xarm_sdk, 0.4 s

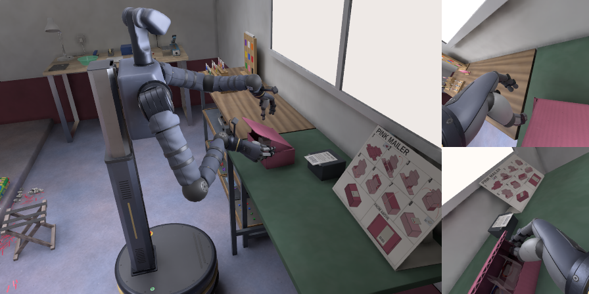R 530 -128 874, 92 25 -31, 24 -97 -7, 0, tips 14 41 125, 23 54 126, 6 55 125, -10 43 56, -22 42 51. L 602 116 928, 0 1 -100, -77 -63 0, 61, tips 15 -9 124, 23 -85 125, 6 -85 125, -10 -40 66, -22 -39 60. Base. Camera 55 -1359 1601, 18 86 -47, 97 -23 -6
right.set_servo_cartesian([529.9, -127.8, 874.4, -168.1, -71.5, 2.6])
right.set_gripper_position(0)
right.move_thumb(14.5, 40.8, 124.6)
right.move_index(23.3, 54.3, 126.3)
right.move_middle(6.0, 54.5, 124.9)
right.move_ring(-9.8, 43.1, 56.1)
right.move_little(-21.9, 41.9, 50.6)
left.set_servo_cartesian([601.8, 115.8, 928.0, -179.7, 0.4, -50.8])
left.set_gripper_position(536)
left.move_thumb(15.0, -9.2, 124.2)
left.move_index(23.2, -84.8, 125.3)
left.move_middle(6.4, -84.8, 125.0)
left.move_ring(-10.0, -40.2, 65.8)
left.move_little(-21.6, -39.3, 59.7)
base.move(0.0, 0.0, 0.0)

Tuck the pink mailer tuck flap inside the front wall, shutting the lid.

right.set_servo_cartesian([529.7, -127.3, 869.3, -168.4, -70.8, 3.1])
right.move_thumb(18.0, 54.9, 119.5)
right.move_index(21.2, 43.6, 122.3)
right.move_middle(5.5, 48.8, 122.4)
right.move_ring(-9.9, 43.3, 56.0)
right.move_little(-21.3, 41.0, 50.9)
left.set_servo_cartesian([641.1, 52.9, 906.7, -183.7, -0.1, -68.0])
left.set_gripper_position(537)
left.move_thumb(15.1, -9.3, 124.2)
left.move_index(23.3, -85.1, 125.3)
left.move_ring(-10.1, -41.0, 65.7)
left.move_little(-21.7, -39.5, 59.1)
